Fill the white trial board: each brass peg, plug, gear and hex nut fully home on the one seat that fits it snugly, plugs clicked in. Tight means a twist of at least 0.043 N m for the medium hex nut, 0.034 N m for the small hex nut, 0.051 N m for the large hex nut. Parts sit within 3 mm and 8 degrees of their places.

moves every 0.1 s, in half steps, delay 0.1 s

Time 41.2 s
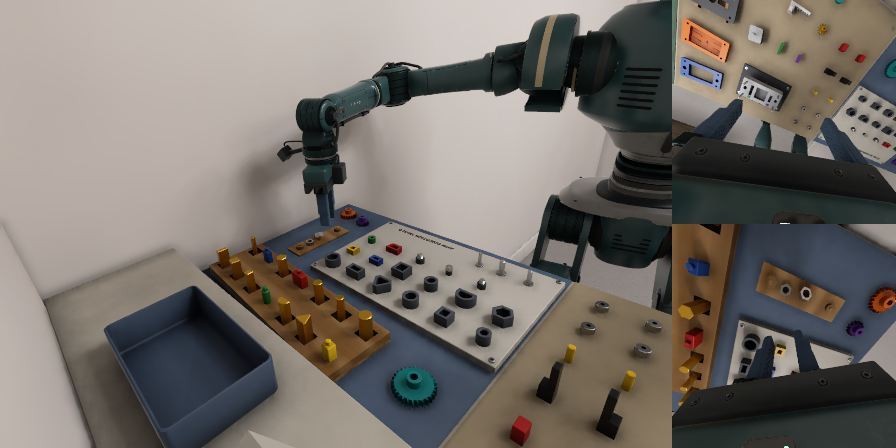C527 R485586432501600499506501600028e533529489 L605539312500600500417500556110e678499320

R454548527499432502500
R473560517500460500500
R489554507502484501500
R499534502
hold
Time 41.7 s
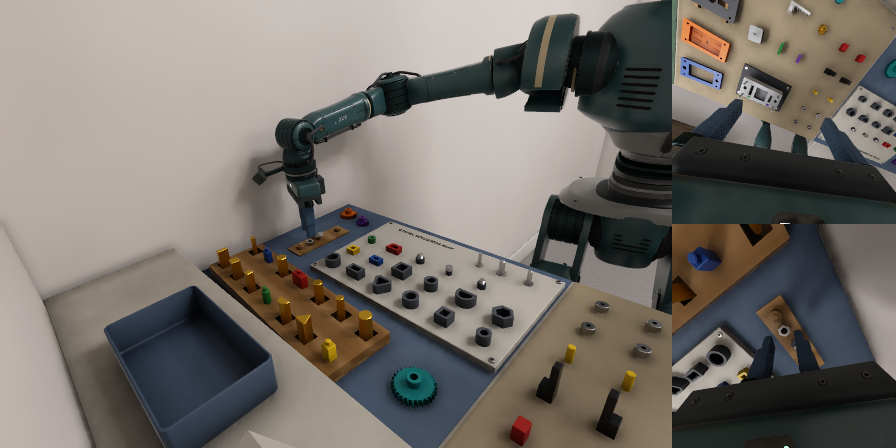C527 R477598437501600499465501594028e532534486 L605539312500600500417500555110e678499320

hold
hold
hold
R498512499
R498524499500500503500
R498526499
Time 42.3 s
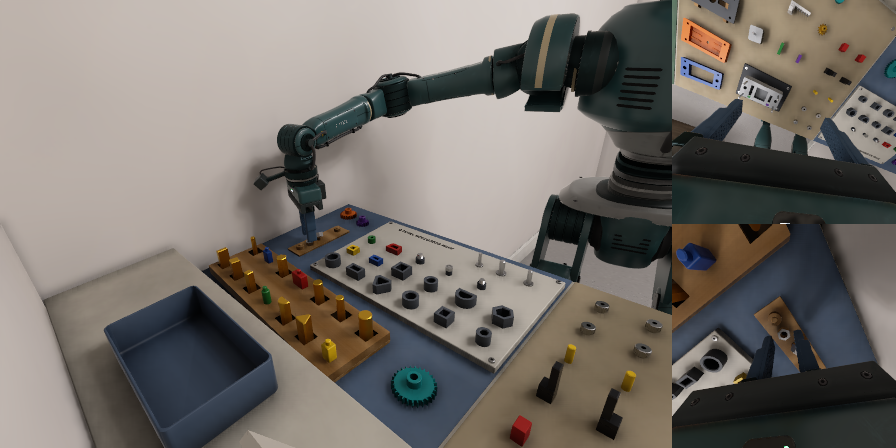C527 R477600437500600499466501594028e532535486 L605539312500600500417500555110e678499320

R500516500500500503500
R500508500
hold
hold
R500502500500500500480
hold
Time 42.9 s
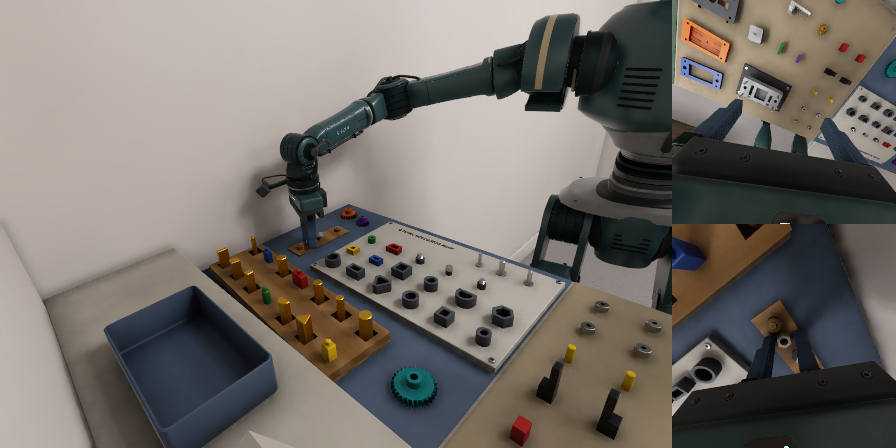C527 R477603437499600500466500594028e532535486 L605539312500600500417500556110e678499320

hold
hold
hold
hold
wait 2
R500478500
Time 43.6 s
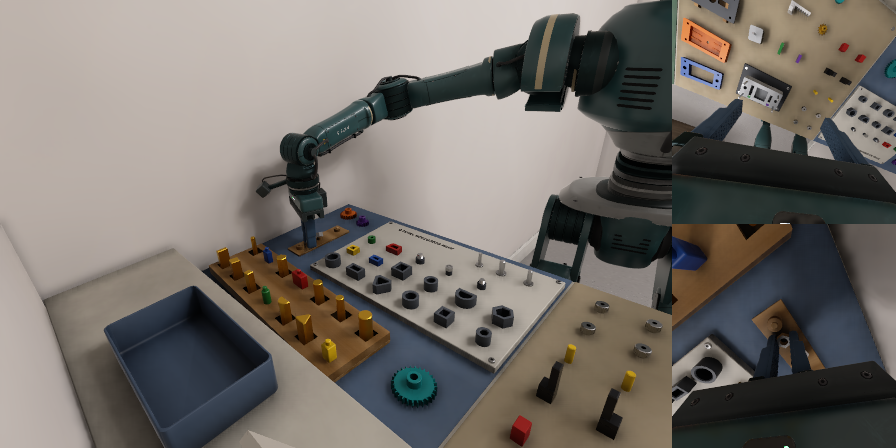C527 R477603436499600500466500594016e533535486 L605539312500600500417500555110e678499320

R503452497
R516424487498496499500
R535412477498488499500
R563436459500478500500
R588472440500470500500
